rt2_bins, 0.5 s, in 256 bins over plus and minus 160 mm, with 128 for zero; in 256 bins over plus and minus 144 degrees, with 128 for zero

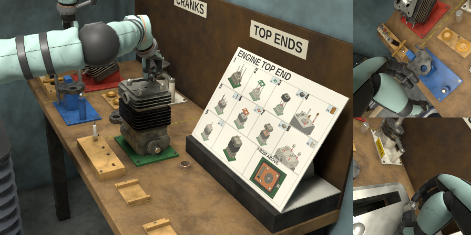R 616 -35 995, -1 -1 -100, 84 54 -1, 11, tips 14 22 91, 14 56 91, 6 36 59. L 455 230 1047, -1 -42 -91, 0 -91 42, 32, tips 13 -16 105, 20 -61 105, 5 -62 105. Base. Camera 96 -1165 1477, 42 79 -44, 89 -46 2

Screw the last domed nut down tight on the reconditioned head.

0 130 130 129 128 128 177 246 128 132 128 128 125 128 127 128 129 128 128 128 128 128 128 152 128 128 128 128 128 128 128 128 128 128 128 128
